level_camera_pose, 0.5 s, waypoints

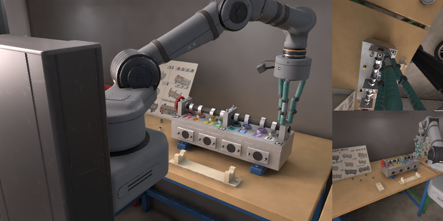R 380 348 878, 0 100 0, 38 0 -92, 19. Base. Camera 1359, 0 34 94, 100 0 0
R595587469500600500538500408019 B500500500

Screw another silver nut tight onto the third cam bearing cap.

R595587470500600500600500498019
